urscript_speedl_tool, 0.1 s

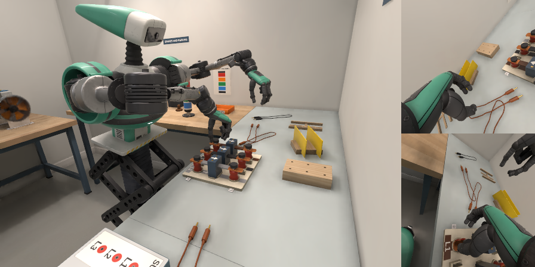R 57 349 851, -5 100 -4, 85 6 52, 46, tips 14 10 125, 23 72 125, 7 72 126, -10 40 66, -22 39 59. L 251 224 961, 0 100 0, -66 0 75, 33, tips 15 -23 124, 24 -71 126, 6 -71 125, -10 -40 66, -21 -39 60. Base. Camera 1216, -2 36 93, 100 6 0

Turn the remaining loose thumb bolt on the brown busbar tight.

speedl(in_tool([-0.051, 0.022, -0.003, 0.00, 0.00, 0.00]), a=5) # right
rq_move(158) # right
set_thumb([0.001, 0.023, 0.002]) # right
set_index([0.000, 0.000, 0.000]) # right
set_middle([0.000, 0.000, 0.000]) # right
set_ring([0.000, 0.000, 0.000]) # right
set_little([0.000, 0.000, 0.000]) # right
speedl(in_tool([0.000, 0.000, 0.000, 0.00, 0.00, 0.00]), a=5) # left
rq_move(166) # left
set_thumb([0.000, 0.000, 0.000]) # left
set_index([0.000, 0.000, 0.000]) # left
set_middle([0.000, 0.000, 0.000]) # left
set_ring([0.000, 0.000, 0.000]) # left
set_little([0.000, 0.000, 0.000]) # left
set_base([0.000, 0.000, 0.00])
